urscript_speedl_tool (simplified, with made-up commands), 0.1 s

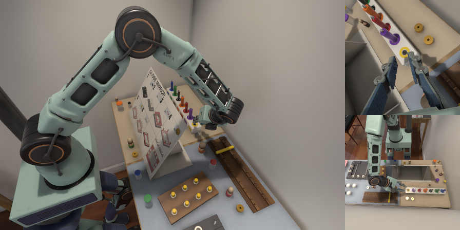R 121 610 580, -20 79 58, 96 27 -3, 26. Base. Camera 714, 0 70 71, 100 0 0

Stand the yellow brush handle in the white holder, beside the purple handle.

speedl(in_tool([-0.086, 0.119, -0.097, -0.35, -0.48, 1.28]), a=5)
rq_move(209)
set_base([0.000, 0.000, 0.00])
